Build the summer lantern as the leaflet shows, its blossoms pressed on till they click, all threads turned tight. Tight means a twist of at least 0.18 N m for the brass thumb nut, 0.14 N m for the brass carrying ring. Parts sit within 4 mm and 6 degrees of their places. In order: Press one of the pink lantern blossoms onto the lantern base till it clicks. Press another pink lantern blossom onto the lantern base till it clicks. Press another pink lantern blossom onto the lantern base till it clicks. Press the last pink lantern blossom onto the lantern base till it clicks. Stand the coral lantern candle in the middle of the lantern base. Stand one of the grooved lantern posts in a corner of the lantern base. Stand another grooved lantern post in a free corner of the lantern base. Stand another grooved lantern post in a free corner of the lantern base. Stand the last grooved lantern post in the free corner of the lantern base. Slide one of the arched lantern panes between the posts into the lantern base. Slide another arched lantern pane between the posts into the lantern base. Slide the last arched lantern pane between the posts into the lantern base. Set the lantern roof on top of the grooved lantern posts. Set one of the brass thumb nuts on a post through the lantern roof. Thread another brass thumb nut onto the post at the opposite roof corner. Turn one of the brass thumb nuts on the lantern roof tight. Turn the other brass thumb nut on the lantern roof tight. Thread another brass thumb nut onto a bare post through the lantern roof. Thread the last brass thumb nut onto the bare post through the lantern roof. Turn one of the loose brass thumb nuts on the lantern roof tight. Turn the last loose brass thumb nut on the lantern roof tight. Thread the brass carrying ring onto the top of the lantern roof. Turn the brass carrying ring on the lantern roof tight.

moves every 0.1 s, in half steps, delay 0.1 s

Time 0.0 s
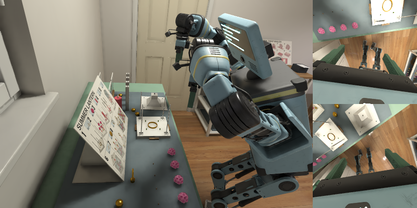C530 R539584508501600500526500596110e598553551 L545596422500600500526500596110e555564349

hold
R500494500e492508503 L500494500e492506503
R502480500e481514506 L502480500e481512507
R502462500500500502500e476508504 L502464500500500502500e478504512
R502448500e479496498 L502452500e482492513
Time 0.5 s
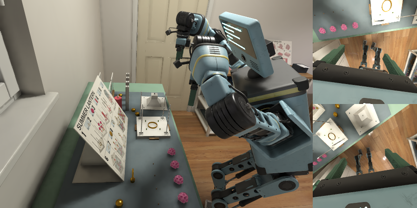C530 R540581508500600500526500596110e596555552 L546593422500600500526500596110e553565350

R502444500e484484491 L502446500e487484517
R502454500e494474491 L502454498500500500500e492482512
R502462500e503466495 L500462498e496478509
R500458500e507460493 L500458500e497474509
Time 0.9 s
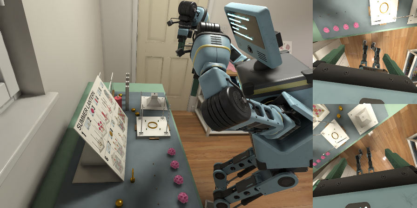C530 R540569508500600500526500596110e593551550 L546582422499600501526500596110e550562353

R500460500e506458491 L500458500e501472508
R498470500e507464493 L498468500e505472503
R496484501e508468497 L496482501500500498500e508470499
R494500501500500498500 L494498503
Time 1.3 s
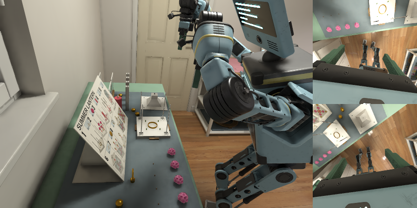C530 R540561508500600500526500596110e595543549 L546573422499600501526500596110e551556354

L496506501500500498500
hold
hold
hold
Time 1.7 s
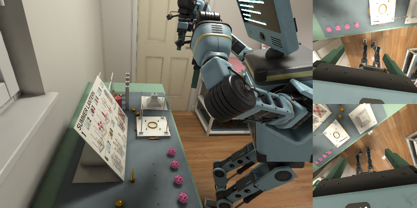C530 R539562508501600500526500596110e595541549 L545574422500600500526500596110e551555354

hold
R498500500 B502497506
R498500500 B506493515
B511487527
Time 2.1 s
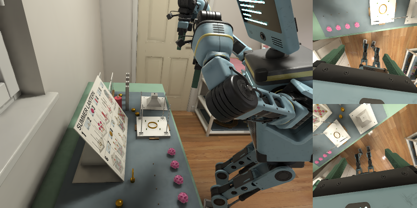C530 R538562507501600500525500597110e594541549 L545574422500600501525499597110e552554354

L499500504 B515482537
B519478546
B522475554
B525471562
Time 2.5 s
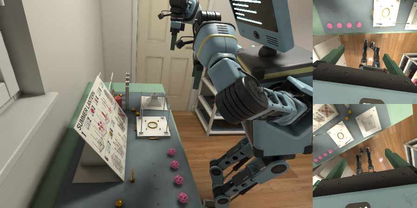C530 R526562503501600500513500599110e579541550 L544574419500600500513500599110e558554352

B527469567
B529468571
B530467573
B531466574
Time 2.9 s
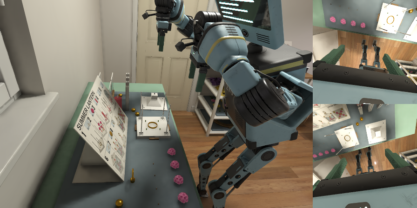C530 R508562492501600500492500600110e551541549 L543574414500600500492500600110e570554351

B531466573
B529468570
B526470565
B524473559
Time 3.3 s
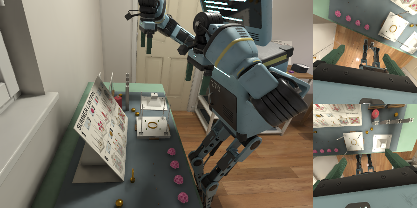C530 R491562476501600500471500596110e520541541 L542574408500600500471500596110e583554352

B521476552
B518480544
B514484535
B509489524
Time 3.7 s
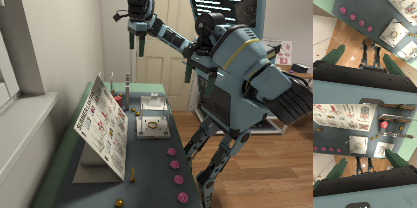C530 R482562463501600501456500590110e499541531 L543574403500600500456500590110e592554355

B505494513
hold
hold
hold
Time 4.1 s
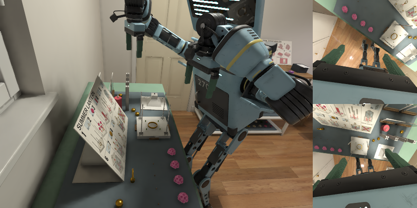C530 R480562460501600501453500588110e493541527 L543574402500600500453500588110e594554356

hold
hold
R492510514e497498519 L496518503498500502460e505498495
R487522529e497494541 L492540503499500504460e517496493
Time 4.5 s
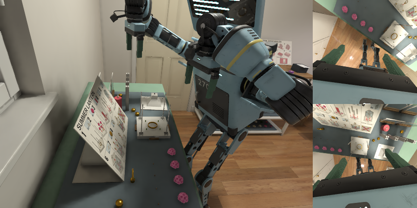C530 R480562460500600500453500588110e493541528 L543574402500600500453500588108e594554356

R480536548e497492564 L489564504497498505460e525492493
R473546562e499492575 L485580507495498507470e523494494
R468552569e504492581 L483590507496500509500e513510492
R466556573e500510579 L483596505496498509500e500530490
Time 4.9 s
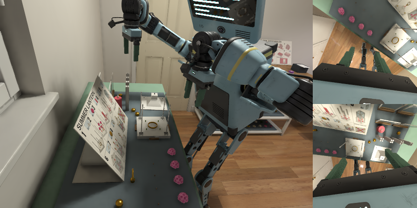C530 R475571472500600501453500588110e493540540 L540590403495600497453500588056e598553355

R466554573e495528576 L483598505496498509500e492540491
R466554573e494536570 L481598506496500509500e489540494
R465556573e498536567 L481596507496500509500e485550495
R465556573 L483596507494498509500e483556495
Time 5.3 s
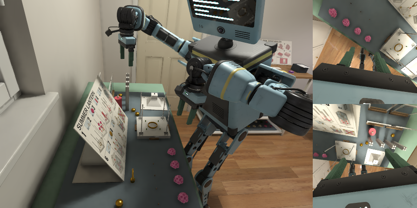C530 R468583488501600500453500588110e492544557 L537611404489599494452500588056e597561353

R466556573 L483598507494498511500e482552499
R466556573 L483598507496500511500e482548503
R466554573 L483592505496500509500
R466554573 L485584505496498509500
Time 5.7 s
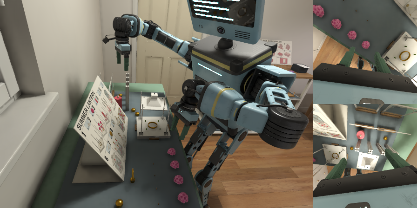C530 R460596504501600500453500588110e493553571 L533633406481598490452500588056e593572353

R468556569 L489568504497498507500
R471548562 L492544503497500505500
R478536549498500502500 L496520501
R486526533 L498506500
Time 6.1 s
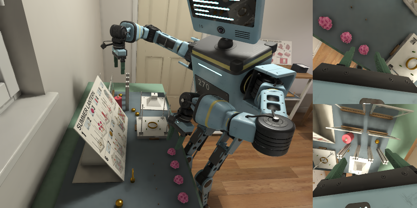C530 R454607519501600500453500588110e496561581 L531646407477597487451500587056e590581354

R493512518500500500500 L500500500
hold
hold
hold
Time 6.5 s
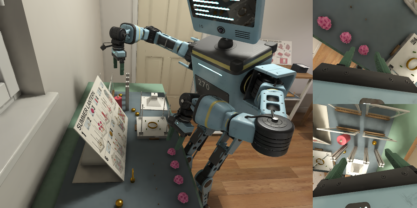C530 R452609522500600500453500588110e497563584 L531646407477597487451500587056e590581354

hold
hold
L502514500
L504530499
L504544499
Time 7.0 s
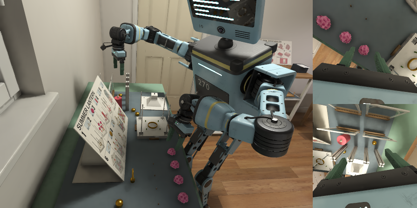C530 R452609522500600500453500588110e497563584 L531649407477597487451500587056e590583354

L500552500e496522503
L500548500
L498532500
L500516500
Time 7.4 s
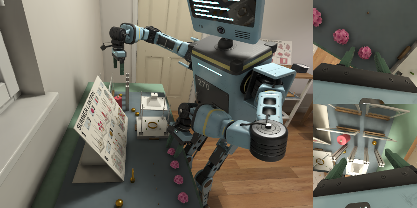C530 R452609522500600500453500588110e497563584 L531658407477597487451500587056e590587355

hold
hold
hold
L500500500500500500469
hold
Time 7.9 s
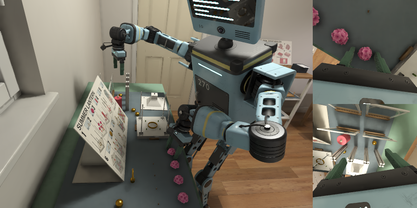C530 R452609522500600500453500588110e497563584 L531659407477597487451500587056e590588355

hold
hold
hold
hold
L500490500
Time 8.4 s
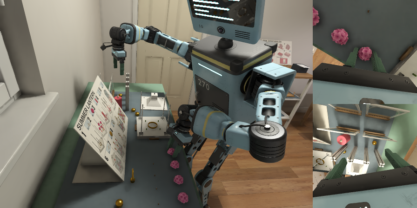C530 R452609522500600500453500588110e497563584 L531660407477597487451500587038e590588355

L500472500
L500448502
L498426502
L493412507e494448501
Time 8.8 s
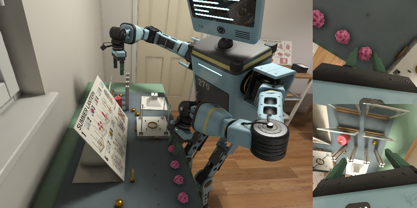C530 R452609522500600500453500588110e497563584 L531653407477597487451500587038e590585354

L487408517e481444509
L475416533e463452521
L460430548
L448454562
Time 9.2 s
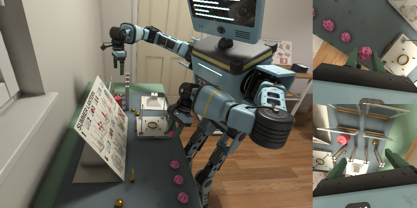C530 R452609522500600500453500588110e497563584 L528634411477597487451500587038e586574356

L440482572
L436504575
L436518573e429506566
L438528572e435510567
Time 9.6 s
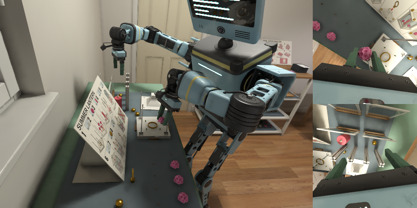C530 R452609522500600500453500588110e497563584 L516629426478597487451501587038e569572368

Re502494500 L439536570e441518568
L449550558e454530559
L463564541e469538544
L480568522e483538528
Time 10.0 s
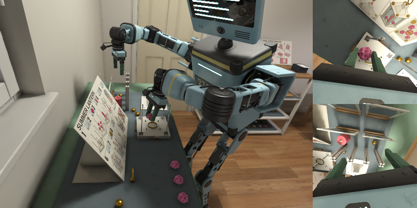C530 R452609522500600500453500588110e497562584 L503637441478597487451501587038e556576383

L493554507
L500534500
L500514500502500500500
hold
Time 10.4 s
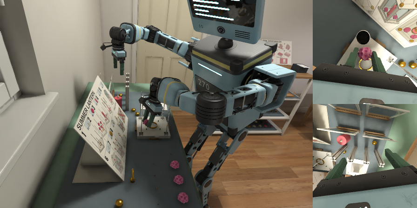C530 R452609522500600500453500588110e497562584 L500648444477597487451500587038e554582387

hold
hold
L500510498
L500520498
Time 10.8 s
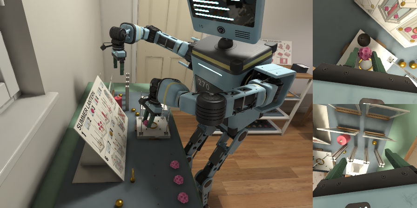C530 R452609522500600500453500588110e497562584 L500649444477597488451500587038e554583387

L500522498
L500518500
L500514500
L500514500
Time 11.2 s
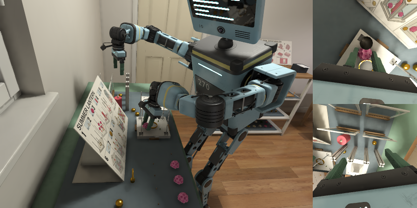C530 R452609522500600500453500588110e497562584 L500653444478597488451500587038e554585387

hold
L498506500
hold
hold
L498508500500500502500
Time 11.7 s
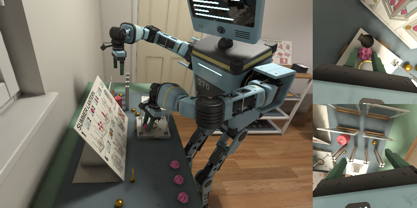C530 R452609522500600500453500588110e497562584 L500655444478597488451500587038e554586387

L498518500
L498520498
L498524498
L498526498
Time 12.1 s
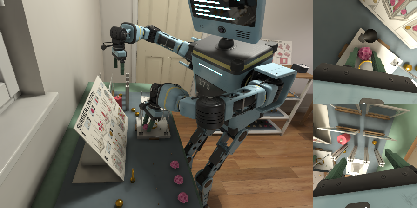C530 R453609522500600500453500588110e497562584 L500655444476596488451499587038e554587387

L496526499
hold
hold
L496518499
L496510499
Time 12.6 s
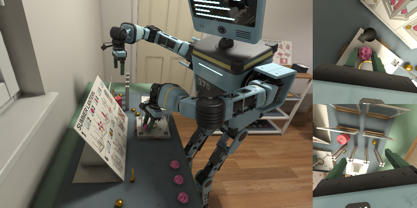C530 R453609522500600500453500588110e497562584 L501655444477596487451500587038e554587387

L496504499
L496500499
hold
hold
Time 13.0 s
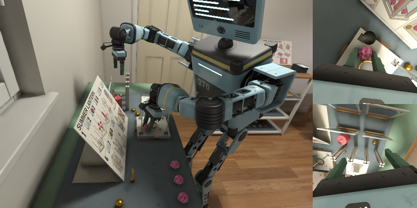C530 R452609522500600500453500588110e497562584 L501655444477597488452500587038e554587387

hold
hold
L496496501e498490500
hold
hold
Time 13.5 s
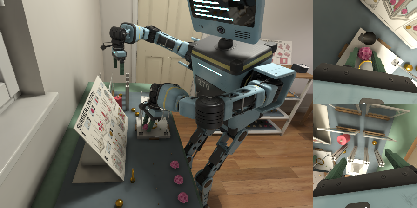C530 R452609522500600500453500588110e497562584 L500655444477597488452500587038e554586387

hold
L500500500500500500500
R500502500
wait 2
L500500500500500500510
L500500500500500500509
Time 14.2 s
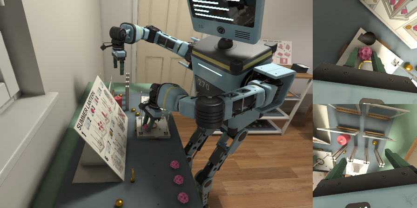C530 R452609522500600500453500588110e497562584 L500655444477597488452500588045e554586387

hold
hold
L500492500
L500470500
L500446498
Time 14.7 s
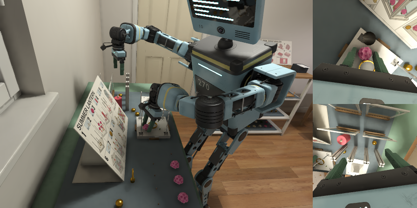C530 R452609522500600500453500588110e497562584 L500654444477597488452500588047e554586387

L502426498500498500500
L508414490502496498500e508452486
L519414472503490495500e519450472
L532432450506482491500e531464458
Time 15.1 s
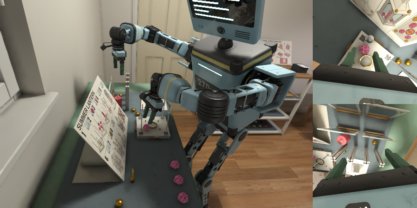C530 R452609522500600500453500588110e497562584 L501639443478597488450499587047e555578385

L542468429510474486500e543488444
L550502418511470484500e553508435
L552522415512468486500e559520434
L552530417514468485500e564524438
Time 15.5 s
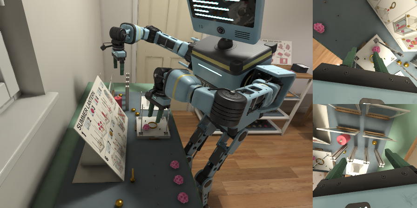C530 R452609522500600500453500588110e497562584 L510631428489599491435499576047e564574373

L552536417514468485500e569528441
L550532418514468487500e575524444
L550534418516468489500e578524449
L548534418517470491500e581522455
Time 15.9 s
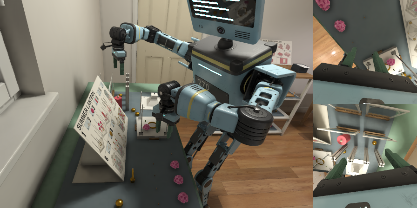C530 R452609522500600500453500588110e497562584 L521638410500600500419500558047e580579360

L547530422515472491500
L540528432513474492500
L529520448511480494500
L519512468508488497500
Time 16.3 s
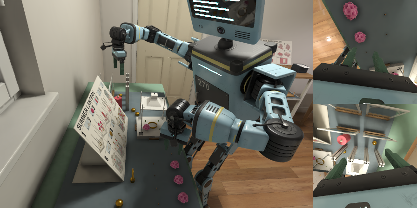C530 R452609522500600500453500588110e497562584 L531645393505599513408500539047e597584351

L508506486502494500500
L502502498500498500500
hold
hold
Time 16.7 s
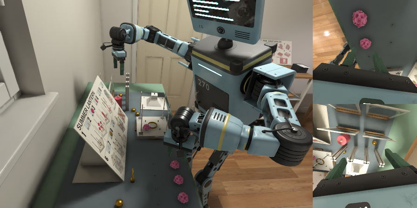C530 R452609522500600500453500588110e497562584 L534646389506598516406500533047e601585350

L500514502500500500509
L500530502
L502544502
L500550500
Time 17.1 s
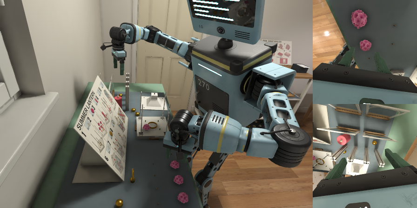C530 R452609522500600500453500588110e497562584 L534651389506598516406500533056e601587350

L500546500
L500534500
L500516500
hold
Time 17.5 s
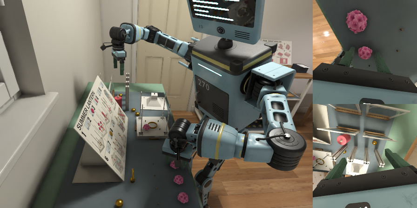C530 R452609522500600500453500588110e497562584 L534659389506598516406500533056e601591351

L500500500
hold
L500500500500500500469
hold
hold
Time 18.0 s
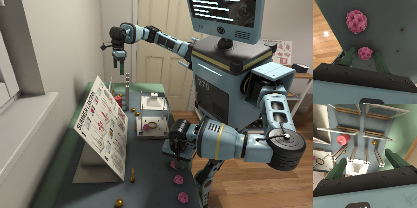C530 R452609522500600500453500588110e497562584 L534660389506598516406500533047e601591351

hold
L500496500
L500480500e500484498
L500458500
